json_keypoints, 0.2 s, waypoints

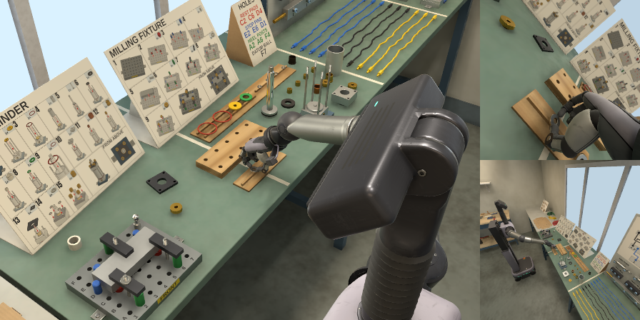R 564 -470 858, 0 0 -100, 100 0 0, 8, tips 15 24 91, 15 52 92, 5 36 55, -9 35 49. Base. Camera -36 445 1819, 44 -62 -65, -82 -57 -1
{"arm": {"points": [564.0, -470.1, 978.4, 549.8, -470.3, 858.4, 578.0, -470.4, 858.4], "thumb": [14.6, 23.7, 91.0], "index": [14.8, 52.5, 92.0], "middle": [5.3, 36.5, 55.0], "ring": [-8.6, 35.0, 48.8]}, "base": [0.0, 0.0, 0.000]}

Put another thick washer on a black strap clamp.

{"arm": {"points": [562.7, -430.0, 1000.3, 552.6, -430.0, 880.3, 572.6, -430.4, 880.2], "thumb": [14.3, 27.9, 89.5], "index": [15.6, 48.2, 90.0], "middle": [5.3, 36.5, 54.9], "ring": [-8.6, 35.1, 48.6]}, "base": [-0.1, 0.1, 0.000]}
